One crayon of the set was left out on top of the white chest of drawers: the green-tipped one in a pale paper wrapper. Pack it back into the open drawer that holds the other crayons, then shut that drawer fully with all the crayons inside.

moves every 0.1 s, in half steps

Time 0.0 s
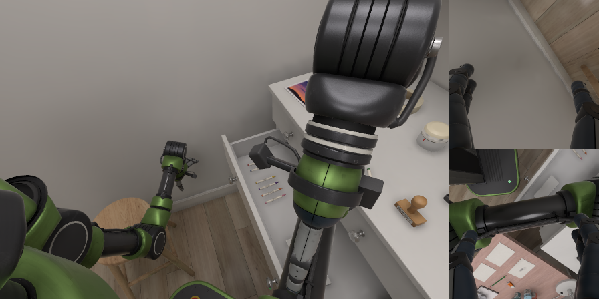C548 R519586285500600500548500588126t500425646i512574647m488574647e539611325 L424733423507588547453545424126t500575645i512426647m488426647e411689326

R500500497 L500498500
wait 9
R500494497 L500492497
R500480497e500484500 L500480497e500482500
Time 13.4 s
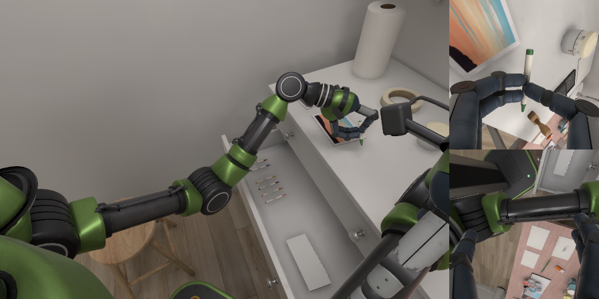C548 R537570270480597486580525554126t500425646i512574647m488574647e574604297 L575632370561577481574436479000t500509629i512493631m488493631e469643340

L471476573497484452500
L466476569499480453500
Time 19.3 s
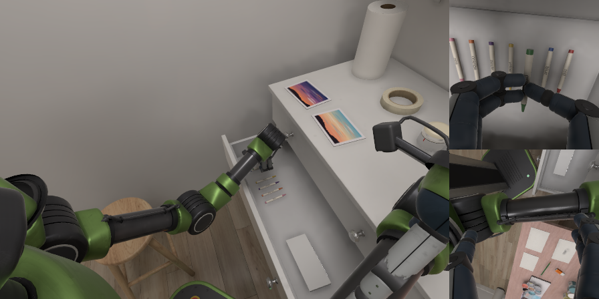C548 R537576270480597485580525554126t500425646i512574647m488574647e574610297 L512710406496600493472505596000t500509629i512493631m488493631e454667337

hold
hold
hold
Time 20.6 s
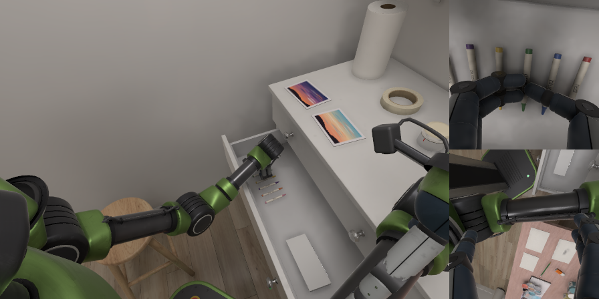C548 R537576270480597486580525554126t500425646i512574647m488574647e574610297 L511723407497600494471505596000t500509629i512493631m488493631e453668337

Lt500506500i500492500m500492500
Lt500505500
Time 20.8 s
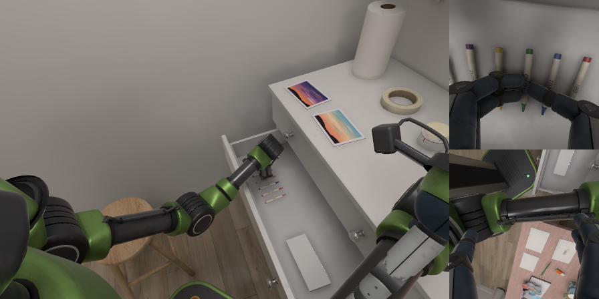C548 R537576270480597486580525554126t500425646i512574647m488574647e574610297 L511723407497600494472505596006t500512629i512489631m488489631e453668337

hold
hold
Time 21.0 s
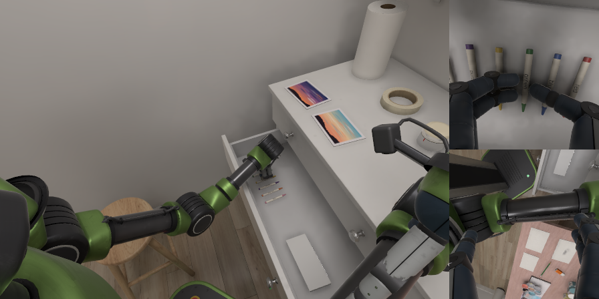C548 R537576270480597486580525554126t500425646i512574647m488574647e574610297 L511723407497600494472505596012t500515629i512485631m488485631e453668337

hold
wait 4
L498496499
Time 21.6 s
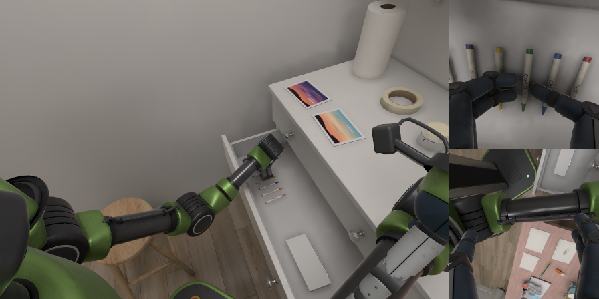C548 R537576270480597486580525554126t500425646i512574647m488574647e574610297 L511723407497600494472505596014t500515629i512485631m488485631e453668337

L498490499
L498484499
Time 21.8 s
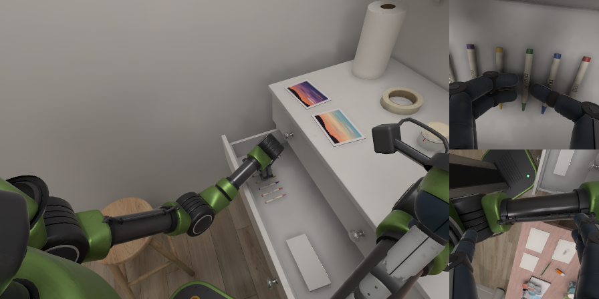C548 R537576270480597485580525554126t500425646i512574647m488574647e574610297 L511722407497600494472505596014t500515629i512485631m488485631e453668337

L498470499
L500452497
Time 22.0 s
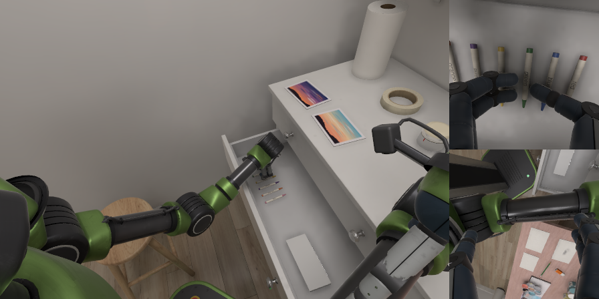C548 R537576270480597485580525554126t500425646i512574647m488574647e574610297 L511720407497600494472505596014t500515629i512485631m488485631e453668337

L500420497
L501390496
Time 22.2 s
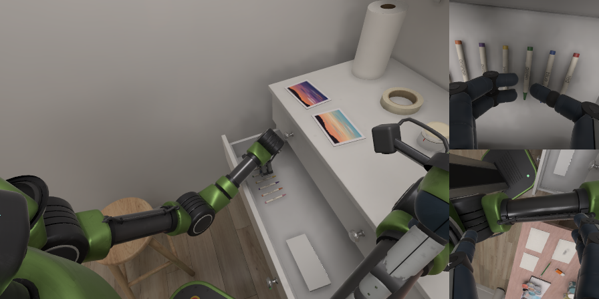C548 R537576270480597485580525554126t500425646i512574647m488574647e574610297 L511714407497600494472505596014t500515629i512485631m488485631e453668337

L500370493502500497500
L498360489505500493500
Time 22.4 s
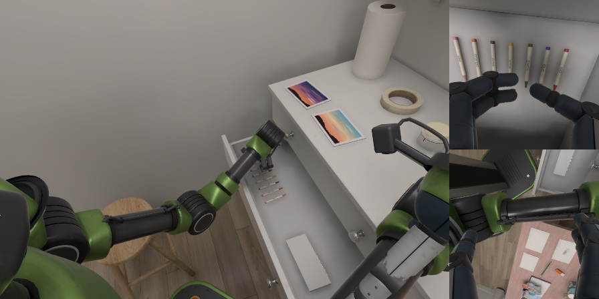C548 R537576270480597485580525554126t500425646i512574647m488574647e574610297 L511703407498600495472504596014t500515629i512485631m488485631e454667337

L486360478512500484500
L471368468517500475500
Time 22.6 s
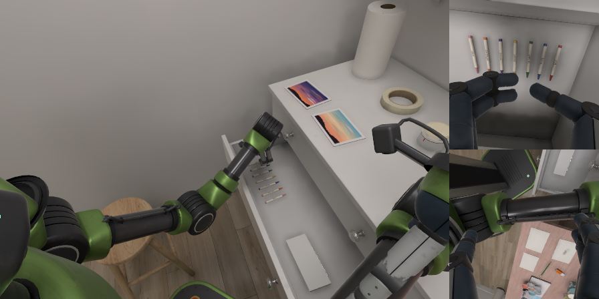C548 R537576270480597485580525554126t500425646i512574647m488574647e574610297 L511692405502600498472502596014t500515629i512485631m488485631e454667337

L442394450524500470500
L416424431526500467500
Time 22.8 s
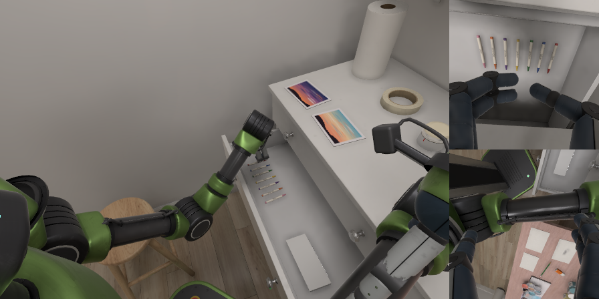C548 R537576270480597485580525554126t500425646i512574647m488574647e574610297 L507684402511599505472498596014t500515629i512485631m488485631e451671334

L397456417527500465500
L384480411527500465500
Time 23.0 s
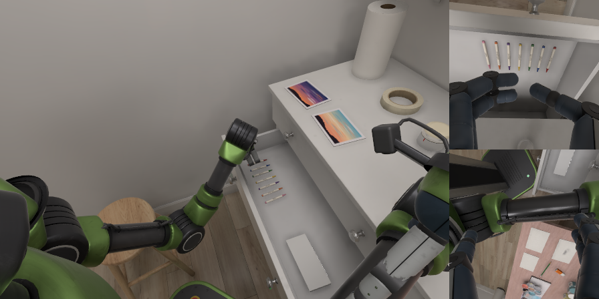C548 R536576270480597485580525554126t500425646i512574647m488574647e574610297 L499680395521597513471494596014t500515629i512485631m488485631e444679328

L381494409527500465500
L381506409527498465500
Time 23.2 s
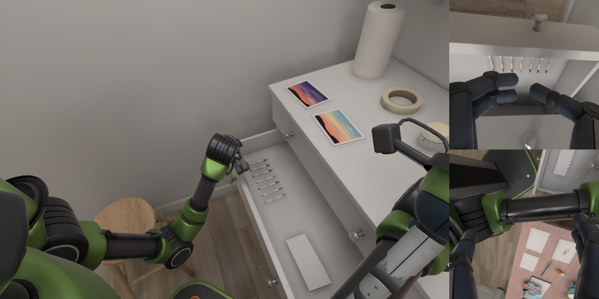C548 R536576270480597485580525554126t500425646i512574647m488574647e574610297 L490680388530593520471489595014t500515629i512485631m488485631e434686320

L390528410527498465500
L405552416527498465500
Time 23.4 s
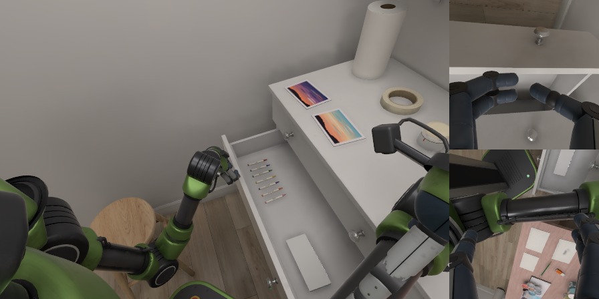C548 R536576270480597485580525554126t500425646i512574647m488574647e574610297 L481682382539588527469485594014t500515629i512485631m488485631e422692309

L435584432527500465500
L467608450527500465500
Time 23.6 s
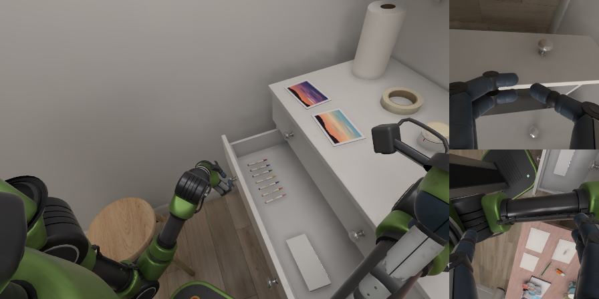C548 R536576270480597486580525554126t500425646i512574647m488574647e574610297 L477689377546582534467481592014t500515629i512485631m488485631e408695297

R498500499 L490610466524500470500
L500596476518502474500
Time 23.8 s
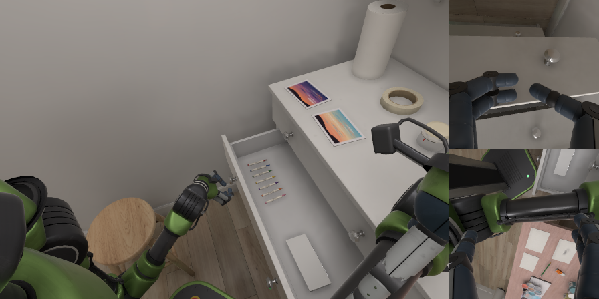C548 R536576270480597485580525554126t500425646i512574647m488574647e574610297 L476698375553576539465478591014t500515629i512485631m488485631e396695286

L504562483513502482500
L502534490
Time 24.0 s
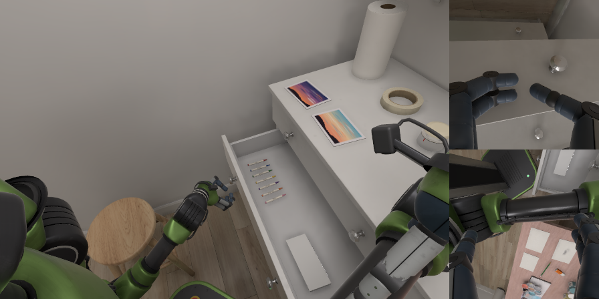C548 R536576270480597485580525554126t500425646i512574647m488574647e574611297 L477702374556572541464477590014t500515629i512485631m488485631e390693281

hold
hold
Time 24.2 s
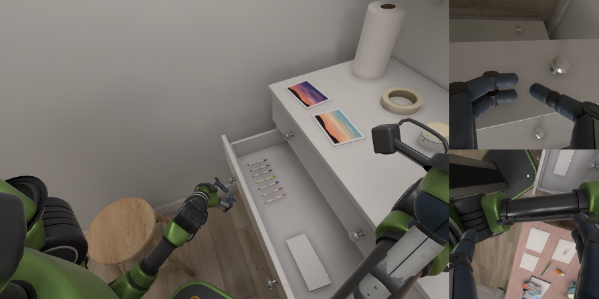C548 R536576270480597485580525554126t500425646i512574647m488574647e574611297 L477704373557571541464476590014t500515629i512485631m488485631e389693280

hold
hold
L518500505
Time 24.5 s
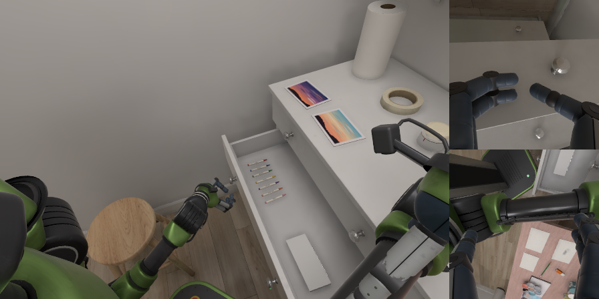C548 R536576270480597485580525554126t500425646i512574647m488574647e574611297 L477704373558571541464476590014t500515629i512485631m488485631e388693280

L540498513500498503500
L558498519
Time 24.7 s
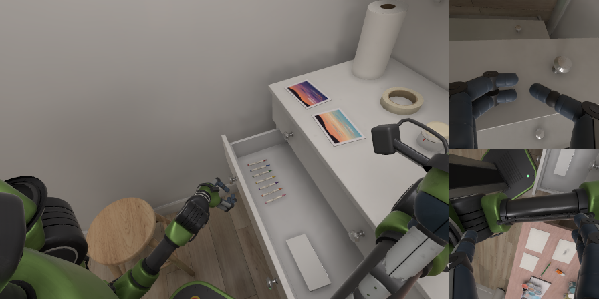C548 R536576270480597486580525554126t500425646i512574647m488574647e574611297 L479704374557571542464476590014t500515629i512485631m488485631e390693282

L568496521
L577498522
